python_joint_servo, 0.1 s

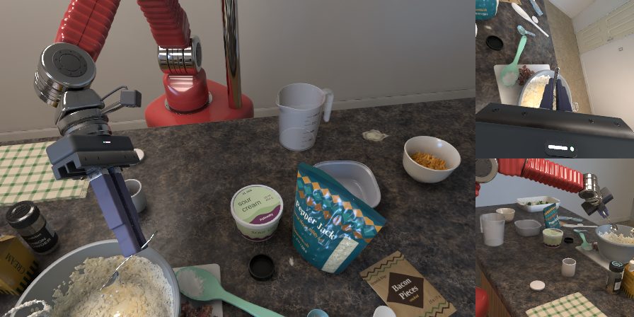R joints -34 24 83 50 36 -121, 593 533 1127, 30 75 -60, 72 24 65, 7. Camera 686 828 1547, -53 -48 -70, -64 77 -5
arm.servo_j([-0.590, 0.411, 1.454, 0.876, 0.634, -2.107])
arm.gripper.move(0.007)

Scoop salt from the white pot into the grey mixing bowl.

arm.servo_j([-0.580, 0.385, 1.547, 1.123, 0.547, -2.226])
arm.gripper.move(0.000)
